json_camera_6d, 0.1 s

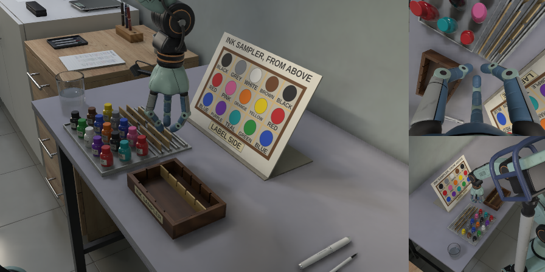R -88 -28 1025, -9 88 47, 82 -21 54, 18, tips 0 -17 147, 14 9 146, -15 8 146. Base. Camera 1343, 4 -86 -51
{"arm": {"position": [-0.088, -0.028, 1.025], "rotation": [-0.572, -0.430, 0.698, 0.815, -0.207, 0.541], "gripper": 0.018, "thumb": [0.000, -0.017, 0.147], "index": [0.014, 0.009, 0.146], "middle": [-0.015, 0.008, 0.146]}, "base": [0.000, 0.000, 0.000]}

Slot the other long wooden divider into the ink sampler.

{"arm": {"position": [-0.102, -0.053, 1.067], "rotation": [-0.572, -0.434, 0.696, 0.815, -0.200, 0.544], "gripper": 0.017, "thumb": [0.000, -0.018, 0.147], "index": [0.014, 0.009, 0.146], "middle": [-0.014, 0.009, 0.147]}, "base": [0.000, 0.000, 0.000]}
